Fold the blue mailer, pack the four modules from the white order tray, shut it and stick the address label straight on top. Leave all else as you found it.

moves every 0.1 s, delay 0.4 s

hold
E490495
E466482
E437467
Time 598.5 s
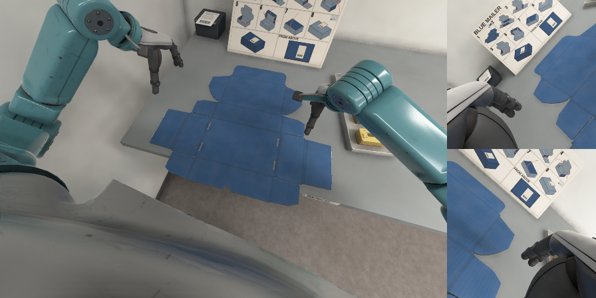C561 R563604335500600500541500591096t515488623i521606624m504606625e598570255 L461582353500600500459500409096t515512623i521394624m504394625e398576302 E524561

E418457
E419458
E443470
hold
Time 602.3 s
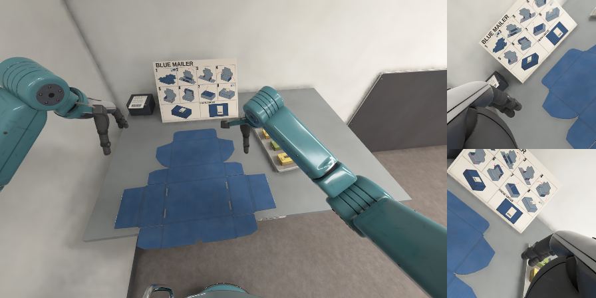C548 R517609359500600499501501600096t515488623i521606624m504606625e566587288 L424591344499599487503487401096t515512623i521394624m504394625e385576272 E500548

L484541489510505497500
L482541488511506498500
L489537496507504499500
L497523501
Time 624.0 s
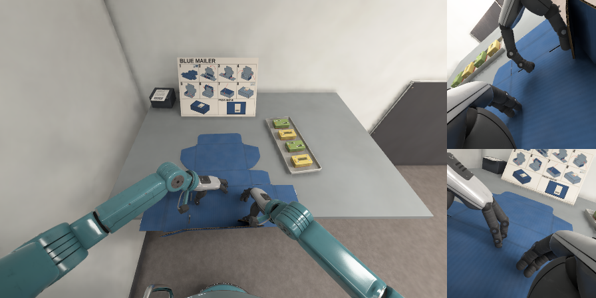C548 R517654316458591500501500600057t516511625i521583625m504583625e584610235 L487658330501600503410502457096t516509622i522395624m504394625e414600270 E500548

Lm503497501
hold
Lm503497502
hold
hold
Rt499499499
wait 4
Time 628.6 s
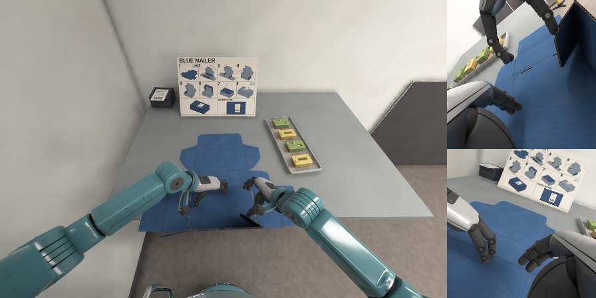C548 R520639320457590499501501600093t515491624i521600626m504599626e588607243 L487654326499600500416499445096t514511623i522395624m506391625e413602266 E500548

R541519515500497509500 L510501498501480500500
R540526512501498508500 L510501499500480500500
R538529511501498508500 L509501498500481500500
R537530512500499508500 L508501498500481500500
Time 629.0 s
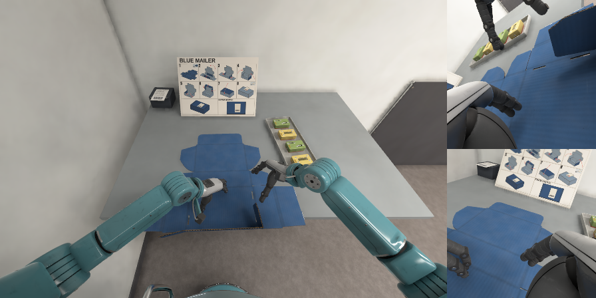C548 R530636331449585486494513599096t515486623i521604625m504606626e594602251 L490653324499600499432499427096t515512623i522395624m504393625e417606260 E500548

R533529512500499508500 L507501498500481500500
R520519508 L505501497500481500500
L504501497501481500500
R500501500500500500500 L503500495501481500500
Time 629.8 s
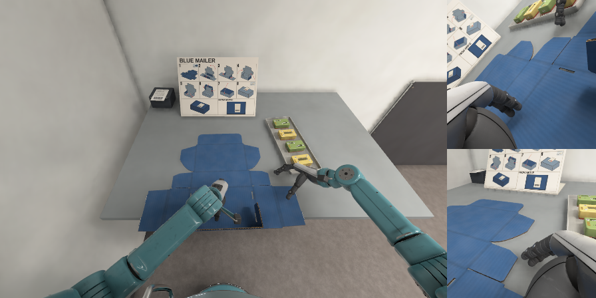C548 R556653340434574484487510599096t515487623i521605624m504606626e597598255 L496654322500600500482500402096t515512623i522395624m504393625e436613250 E500548

L500509496
L500506497
hold
hold
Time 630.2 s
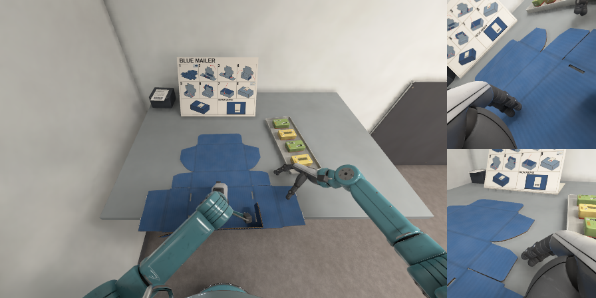C548 R555653340434573484487510599096t515487623i521605624m504606626e597599255 L496656320500600500500500400096t515512623i522395624m504393625e442613246 E500548

Lm500502501
hold
hold
R500500500
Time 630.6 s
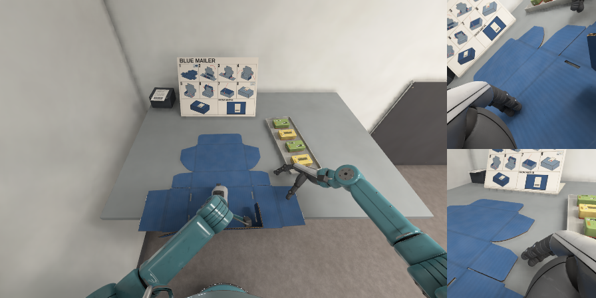C548 R556653340434574484487510599096t515487623i521605624m504606626e597599255 L497657319500600501499501400096t515512623i522395624m504392625e442614245 E500548

R500500499
Lm499503501
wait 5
Lm500503500
hold
Lm500504500
hold
Lm500504501
hold
hold
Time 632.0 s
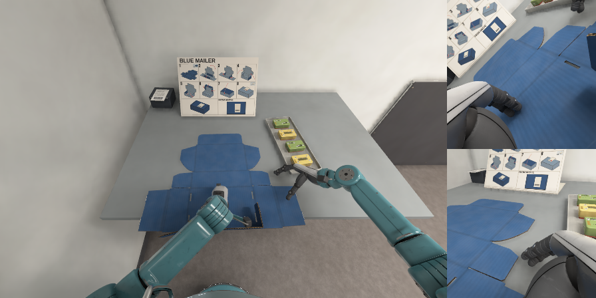C548 R556653340434574484487510599096t515487623i521605624m504606626e598599254 L497657319500600501499501400096t515512623i522395624m504394625e442614245 E500548

hold
hold
Lm500503501
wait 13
L499502498505500500500
L499502497511500500500
L499500496514500500500m500501501e488502487
R499500499 L499501495514500500500m500498500
R497502498 L499501495515500500500
R495504496500501500500 L499501495514501500500m500498499
R491503497 L499502497510501500500m500498499
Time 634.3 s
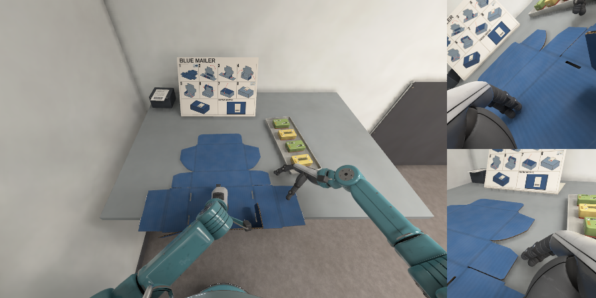C548 R556653340434574484487510599096t515487623i521605624m504606626e598599255 L496657319500599511500511401096t515512623i522395624m504396626e439614241 E500548

R487501499 L499503499t501500500
R484501500
R484501500
R484501500
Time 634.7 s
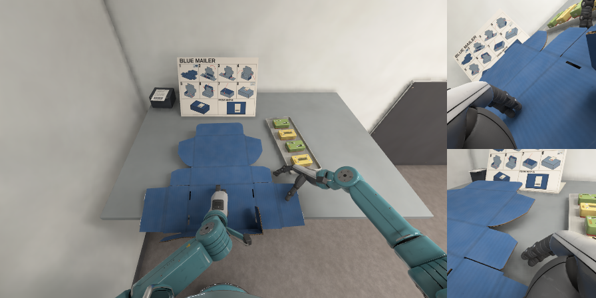C548 R554654338434573484488510599096t515487623i521605624m504606626e597599253 L496656318501596530499530404096t515512623i522395624m504394625e436615236 E500548

R484499500 L499504500500500501500
R484491499 L499505501496500501500
R484483499 L500505503492500500500
R483481499 L500506504490500500500t501499499
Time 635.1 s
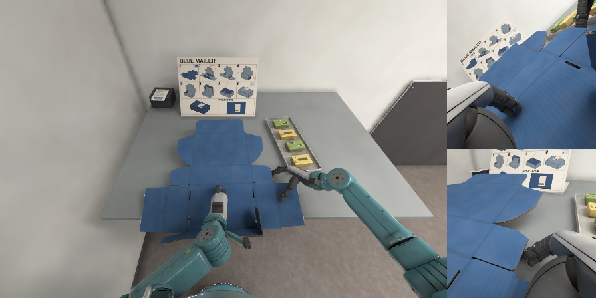C548 R548654338434574484488510599096t515487623i521605624m504606626e595601253 L496656318501595531499531405096t515512623i522395624m504393625e436615236 E500548

R481482499 L499506504489500500500m501501501
R478485499 L499505503489500500500t502497500
R476489500 L499505503489500500500t503496501
R475494500 L499505503489500500500t502494502
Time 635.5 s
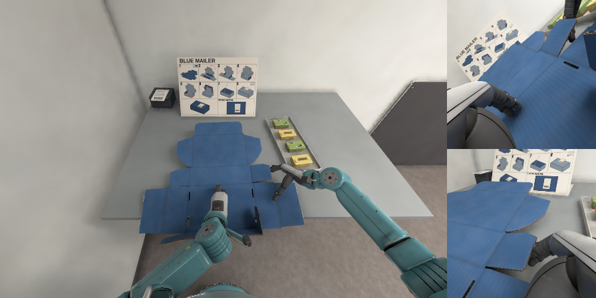C548 R542651338434574485489510599096t515487623i521606624m504606626e595601253 L496656318500597525499525403096t514513623i522395624m504393625e437615238 E500548

R475498500i501500500 L500505503489500500500t502494502m500502500
R474503499 L500507503489500500500
R475508499 L500510501489500501500t501497501
R477513500i501501500 L499512499491500501500t499503500m501501501
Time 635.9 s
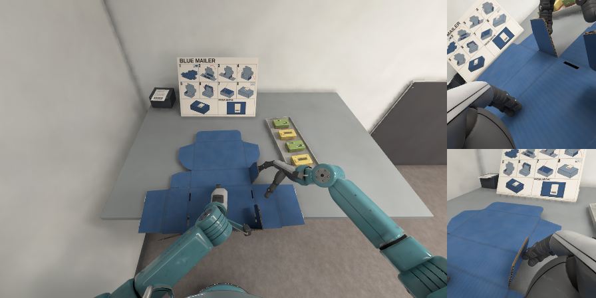C548 R532644338434574484488511599096t515487623i521606624m504606626e592602254 L496658319500600508499508400096t515513622i522395624m505392625e440614243 E500548

R480515501 L499512498493501500500t499504500m501501502
R488511501 Lm501501503
Lt499501500
Lm502500503
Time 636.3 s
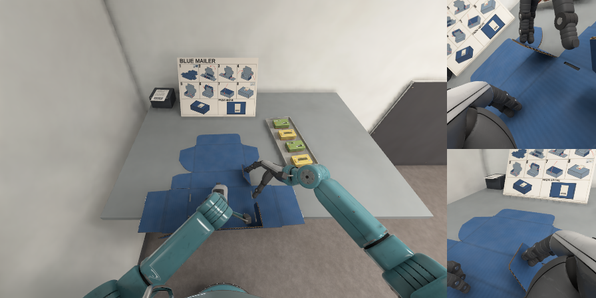C548 R522646338434574484488510599096t515488623i521605625m504606626e586605256 L497657321500600497500497400096t517508623i522395624m503394624e443613248 E500548

Lm502499503
hold
hold
Rm499499500
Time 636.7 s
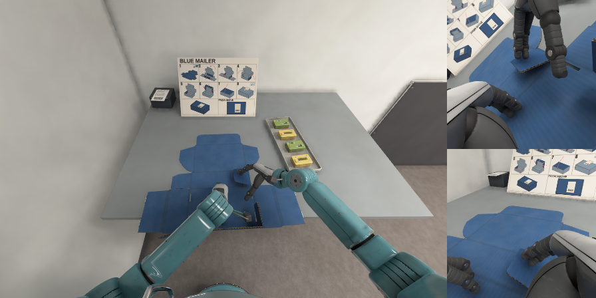C548 R517649338434574485488510599096t515488623i522606624m504607625e584605256 L497657321500600497499497400096t516512623i522395624m503395624e443613248 E500548

Lm502498502
hold
R501502502
Lm503497501
hold
R500501502
hold
Lm503497501
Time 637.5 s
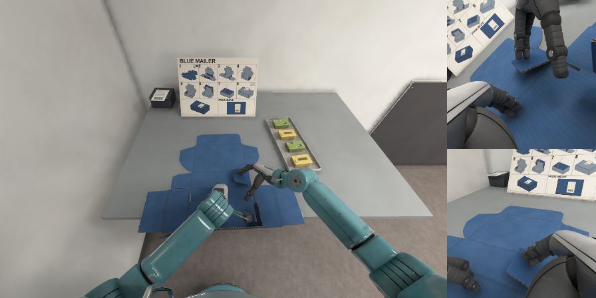C548 R518649338434574485488510599096t515487623i522606624m504606625e584605257 L497657321500600497499497400096t515512623i522395624m503395626e443613248 E500548

R501494502t500505501i499491501m500495499 L498508499493502500500e495498509
R504480502t500511501i499486501m500489500 L498498500493504500500e489497516
R507470502t500513501i500486500m500488500 L497492502494508500500m502497501
R508466500t500513500i500488500m500487500 L496491504497514499500e480495515
R512464500502497499500t500513500i500488500m500488500 L494494503499518499500m498501499e476495512
R519464502506491496500t500513500i500487500m500488500 L493498503499519499500m498503499
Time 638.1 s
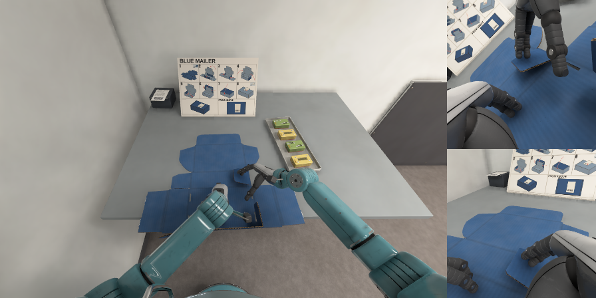C548 R518649338434574485488510599096t515489623i521603625m504604625e584605257 L496657320500600497499497400096t515512623i522395624m504394625e442613248 E500548

R526465504509486494500t500513500i500488500m500488500 L494499504500519499500
R529467504510485493500t500511500i500488500m500488500 L494500504501519499500
R529470503510485493500t500510500i500495500m500488500 L494500503501519499500
R528473503510485493500t500508500i500496500m500495500 L494500502500518499500e484495506
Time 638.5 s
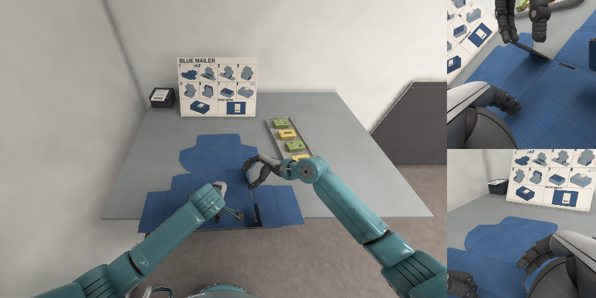C548 R522633338436575484486508599061t515508624i521582625m504586625e592601258 L494654321498600493478493403096t515512623i522395624m505392626e432611254 E500548

R527476504510485493500t500503500m500496500 L494500503500518499500e485495506
R526479504510485493500t500499500i500499500m501500500 L494501504501518499500
R524483503510485493500t500503499i500496499m500497499 L494501504501519499500
R522486503510486493500t500502500i500499500m500499500 L494500503501519499500
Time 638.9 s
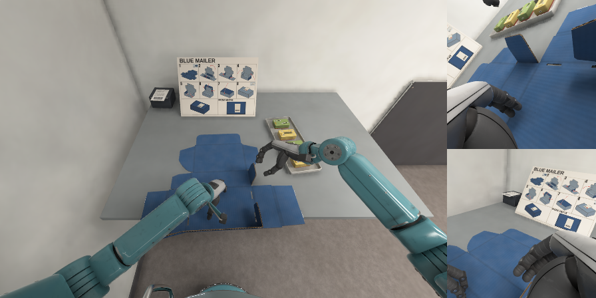C548 R535620339448584484465497594034t515521624i521570625m504571625e602592261 L492654322498600495453495412096t515512623i522395624m504394625e424609258 E500548

R520489503510486493500t500503500i500498500 L494500502501519499500
R518492504510486493500t501507499i500496499m500498500 L493501503501518499500
R514496504510485493500t500499500i500501500m500500501 L494504503500518499500
R511500503510485493500t500498500 L495509503500516499500
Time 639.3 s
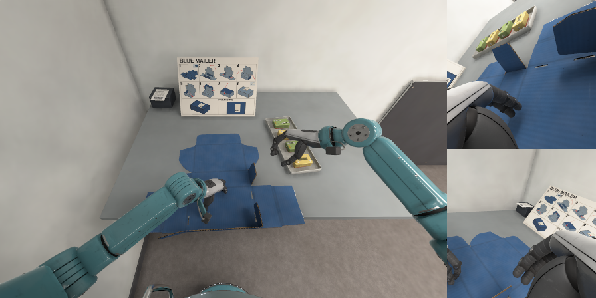C548 R546612341460591487445488583028t515524624i521567625m504569625e607586263 L489654324498600497431496428096t515512623i522395624m504394625e418605262 E500548

R507503503510486493500m500501500 L496514502501512500500
R503506503510486493500 L498518501
R498509503510486492500 L499517499
R494512504510486492500 L498516498498500501500
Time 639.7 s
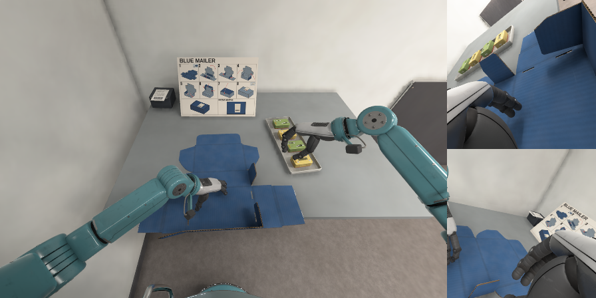C548 R552609342470595492430484569023t516528624i521565625m504568625e608583265 L487654325498600499416498446096t515512623i522395624m504394625e414602266 E500548

R490515505510486493500 Lm499497501
R486518505510486493500 Lm499496502
R482520505511486492500 Lm499495502
R477522505511485492500 Lm498494502
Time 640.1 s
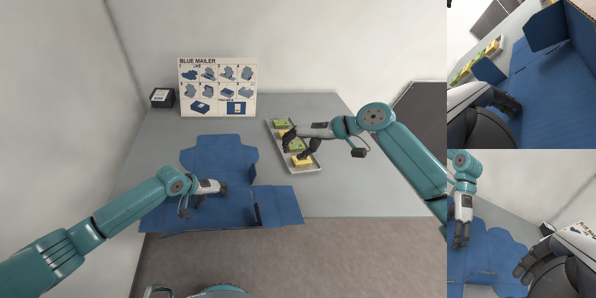C548 R554612344483598503414483548028t515525624i521568625m504569625e606583269 L487658327501600502410502456096t515512623i522395624m505396624e413601268 E500548

R472524505510486493500
R468526505510486493500 Lm498493501
R463529504510486492500 Lm498492501
R459530505511486492500
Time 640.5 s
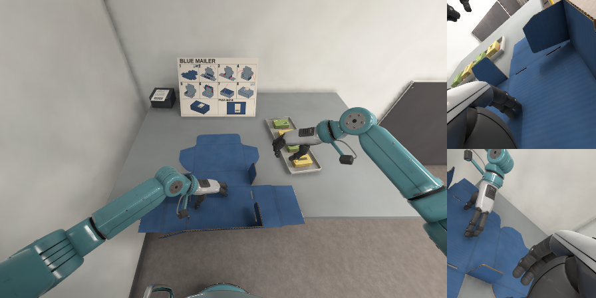C548 R548619346492598516404488527028t515525624i521568625m504569625e601585271 L487658327502600502410503456096t515513623i522395624m505397625e413601268 E500548

R466524504508489494500 Lm498491500
R483512502
R496503502501499500500 Lm498490500
R501501501
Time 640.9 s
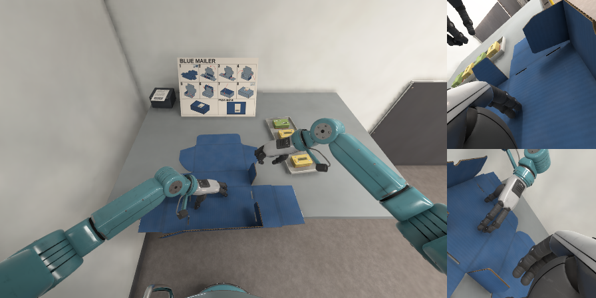C548 R534630348498596529400496505028t515525624i521568625m504569625e592590275 L487658327503600502410503456096t515512623i522395624m505397625e413601267 E500548

R501501501500500500500 Lm497489500
R501502502500500501500t500502500i500498500m500497500
R504505504500500505500t500504500i500496500m500495500 Lm497488499
R507508505499499509500i500496500m500495500 Lt501500500
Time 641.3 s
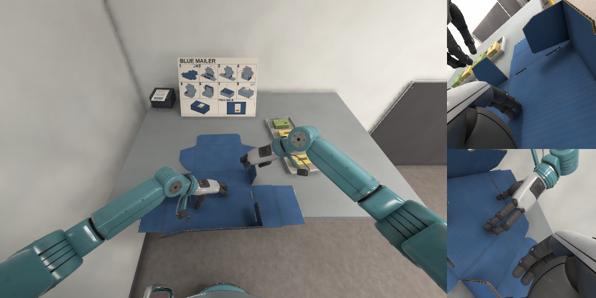C548 R527635349499594534400500498028t515525624i521568625m504569625e589591276 L487658327503600502410503456096t515512623i522395624m505396625e413601267 E500548

R509510505499499511500t500503500i500496500m500495500
R508510506500499510500t500503500i500496500m500495500
R503515507500499506500t500503500i500496500m500495500 Lm499498500
R498519508t500503500i500495500m500495500 Lm500499501
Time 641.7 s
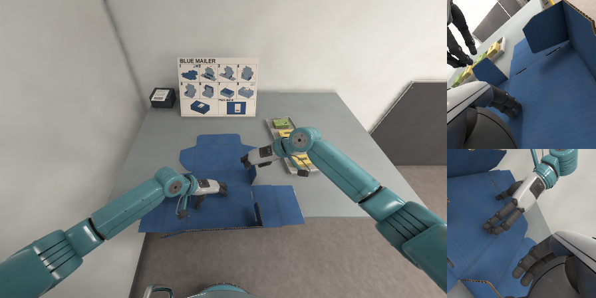C548 R528635349497594535400497498024t515527624i521566625m504566625e589591276 L487658327503600502410503456096t515512623i522395624m504394626e413601267 E500548

R496521509t500503500i500495500m500495500 Lm500501501
R497520508t499503500i500495500m500495500 Lm500502501
R498513506t499503500i500495500m500495500 Lm500504502
Rt500504500i500495500m500495500 Lm500505502
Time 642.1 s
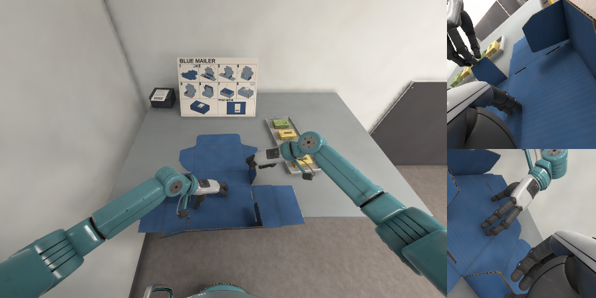C548 R530641351484593534401484496013t516531624i521561625m504559625e586593275 L487658327502600502410502456096t515513623i522395624m503387624e413601268 E500548

Ri500495500 Lm500506502
Rt500504501 Lt500498500m500507502
Rt500505498i500497498m500498498 Lt500497501m501508503
R500501500t501511496i499493497m500496498 Lm501509503
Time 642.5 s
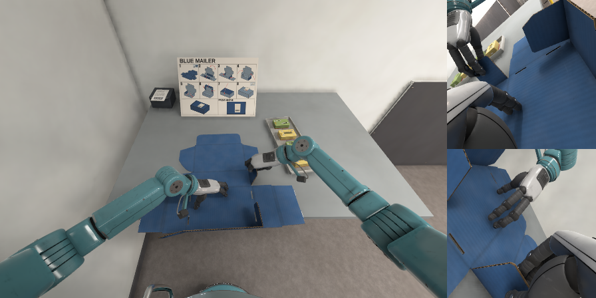C548 R528647353484593534401484496005t515534624i521555625m504554626e583594276 L487658327502600502410502456096t516513623i522395624m503387624e413601268 E500548

R496498497500501494500t502516493i499490495m501494496 Lm501510503
R493494492500501488500m501494497 Lt499495501m501511503
R492492488500501487500i499490496m501493497 Lm501511503
R492493485500501488500t502516494 Lt499494501m501512503
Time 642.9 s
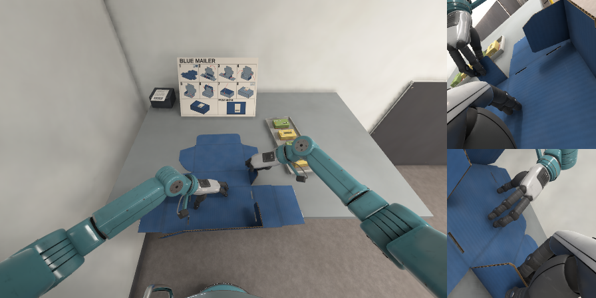C548 R528647354484593534401484496000t515536625i521551626m504551626e583594276 L487658327502600502410503456096t516514622i522395624m503388624e413601268 E500548

R495494480500503491500 Lt499493502m500513503
R496496476499505495500 Lt499491502m499514503
R496499474499508496500 Lt500490503m498515504
R494503475499511496500 Lt500490503m497514503
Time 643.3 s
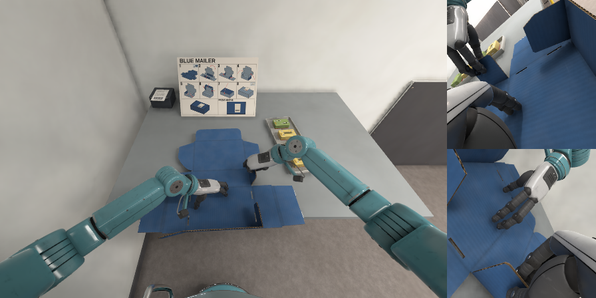C548 R526645350498594535400499497000t515537624i520551625m505550625e585593275 L487658327502600502410503456096t516515622i522395624m505389624e413601267 E500548

R492507476498514498500 Lt501489503m497515503
R493512477497516500500 Lt501489503m496515503
R494515480497516502500 Lt501489503m496516503
R495517483497516504500t507516495 L495514498t501490502
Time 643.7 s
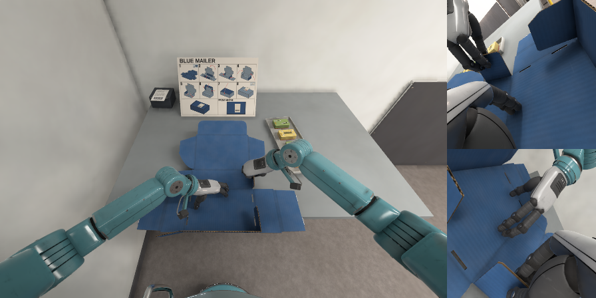C548 R525643343508593535400507504000t514537624i520550625m505550625e588595271 L487658326502600502410503456096t514514622i522395624m507391624e413601267 E500548

R496519487498516507500 Lm496517503
R497519489499515508500 Lt502492502m496518503
R499515493499509505500
Lt502494501m496519503
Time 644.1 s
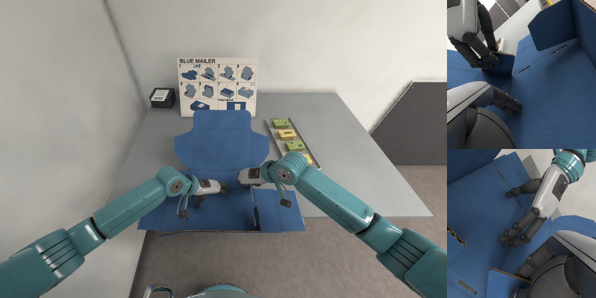C548 R522645335515593532403507525000t511538623i520550625m505551625e588600265 L487658326502600502410503457096t514512623i522395624m506391625e413601268 E500548

R502508501498501500500 Lt502496500
Lt503495501m496519503
Lm497519503
hold
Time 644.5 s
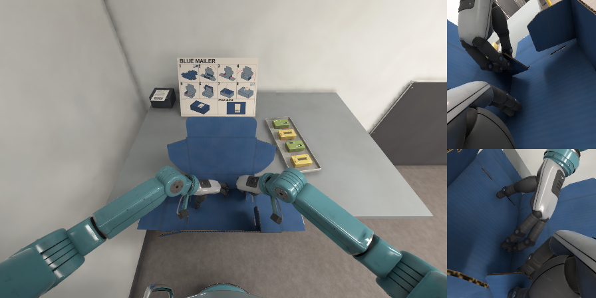C548 R520649330512595529410498543000t513538624i520551625m505551625e586605256 L487658326502600502410503457096t514512623i522395624m505391625e413601268 E500548

Rt506515495 Lm497519502
hold
hold
Lt503495501
hold
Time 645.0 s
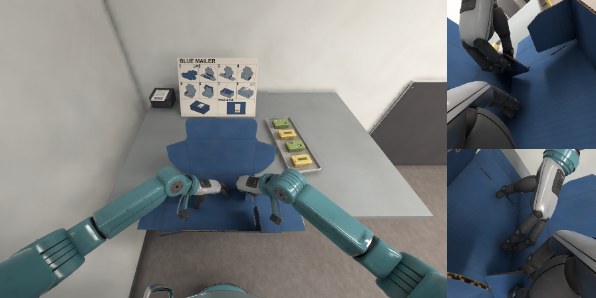C548 R520649330512595529410498543000t514538624i520551625m505551625e586605256 L488658326503600502410503457096t515512622i522395624m503394625e413601268 E500548

hold
Lm499517502
hold
Rt506516494
hold
Lt502496501m499516502
hold
hold
Lm499515503
hold
hold
Lm500514502
hold
hold
Rt507515495 Lt501496501
Lm499513502
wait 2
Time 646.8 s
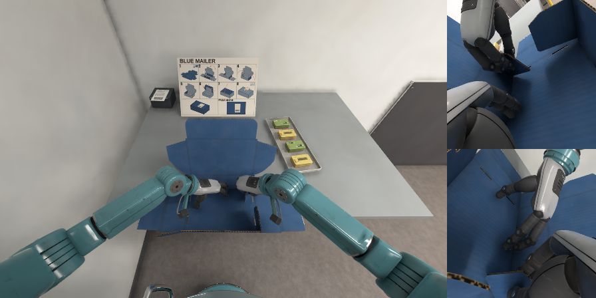C548 R520649330512595529410498543000t514538624i520551625m505551625e586605256 L487658327502600502410503457096t516511622i522395624m504395625e413601268 E500548

hold
Lt500496501m499512502
hold
hold
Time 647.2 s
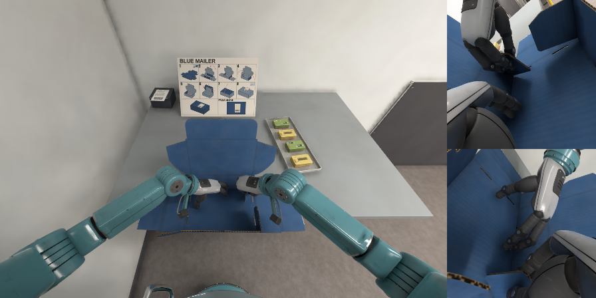C548 R520649330512595529410498543000t515538624i520551625m505550625e586605256 L487658327502600502410503456096t516511622i522395624m504395625e413601268 E500548

hold
Lm499511502
hold
Lt500496501
hold
hold
Lm499511502
Lm499510502
hold
Lt499496501
hold
hold
hold
Lm499509502
hold
hold
hold
hold
hold
hold
hold
Lm499509502
Lm499508502
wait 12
Lm499507502
hold
hold
hold
hold
hold
hold
hold
hold
Lm499507503
hold
Rt507516494i500491496
hold
hold
Lm498507502
Le508505496
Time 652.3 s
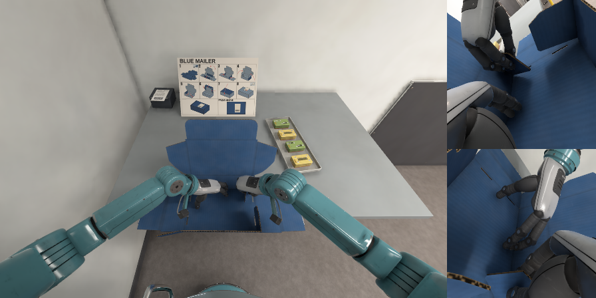C548 R520649330512595529410498543000t515538624i520551625m505550625e586605256 L487658327502600502410503456096t516510623i522395624m504394626e413601268 E500548

L496515498e516511489
Le522515484
Le525516483
Lm499506501e527515483
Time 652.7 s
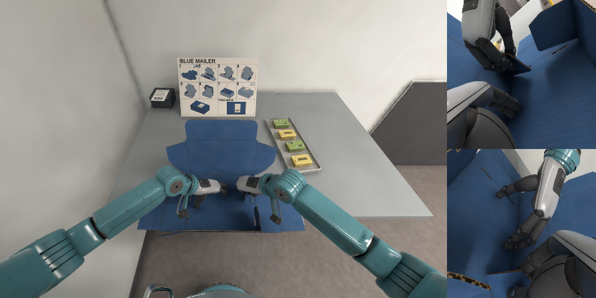C548 R520649330512595529410498543000t515538624i521551625m505551625e586605256 L487658327502600502410503456096t516510623i522395624m504394626e413601268 E500548

Le528513483
Le529511485
Le522507489
hold
